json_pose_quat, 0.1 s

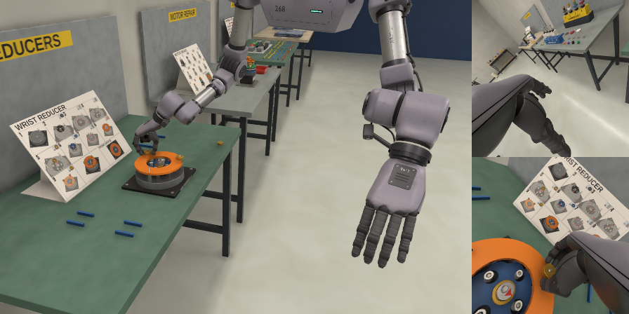R 340 -456 94, -1 0 -100, 53 -85 0, 30, tips 15 25 124, 22 69 125, 5 69 125, -11 40 66, -27 38 60. L 592 425 300, 0 0 -100, -100 0 0, 96, tips 15 12 123, 26 -105 124, 5 -106 125, -16 -106 122, -40 -102 103. Base. Camera 1125 490 692, -73 -50 -46, -57 82 3
{"right": {"position": [0.340, -0.456, 0.094], "rotation": [0.000, -0.961, -0.278, 0.004], "gripper": 0.030, "thumb": [0.015, 0.025, 0.124], "index": [0.022, 0.069, 0.125], "middle": [0.005, 0.069, 0.125], "ring": [-0.011, 0.040, 0.066], "little": [-0.027, 0.038, 0.060]}, "left": {"position": [0.592, 0.425, 0.300], "rotation": [0.001, 0.707, -0.707, 0.000], "gripper": 0.096, "thumb": [0.015, 0.012, 0.123], "index": [0.026, -0.105, 0.124], "middle": [0.005, -0.106, 0.125], "ring": [-0.016, -0.106, 0.122], "little": [-0.040, -0.102, 0.103]}, "base": [0.000, 0.000, 0.000]}

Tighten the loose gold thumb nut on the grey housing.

{"right": {"position": [0.339, -0.456, 0.094], "rotation": [0.001, -0.869, -0.494, 0.001], "thumb": [0.014, 0.024, 0.124], "index": [0.023, 0.070, 0.125], "middle": [0.005, 0.070, 0.125], "ring": [-0.012, 0.040, 0.065], "little": [-0.027, 0.037, 0.060]}, "left": {"position": [0.593, 0.425, 0.300], "rotation": [0.000, 0.707, -0.707, 0.000]}, "base": [0.000, 0.000, 0.001]}
